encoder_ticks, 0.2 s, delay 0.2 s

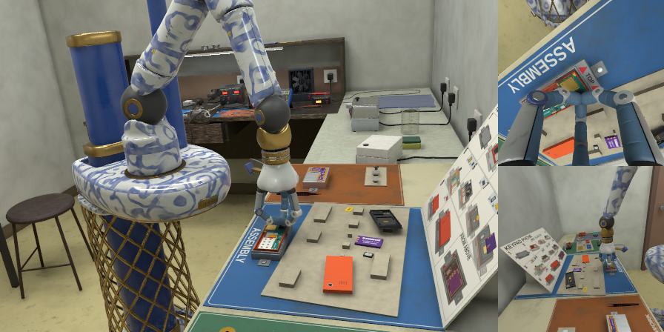R joints -32 32 -18 127 23 24 -64, 405 106 33, 0 0 -100, 50 86 0, 0, tips 0 -7 133, 7 4 134, -6 3 134. Torso joints 541. Base. Camera 1035 -498 474, -73 61 -32, 66 74 -10
1680,2413,1849,3491,2313,2320,1322,0,0,-7,133,7,4,134,-6,3,134,541,0,0,2048

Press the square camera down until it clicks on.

1687,2422,1857,3490,2318,2310,1318,0,0,-3,131,2,1,130,-2,1,130,541,0,0,2048
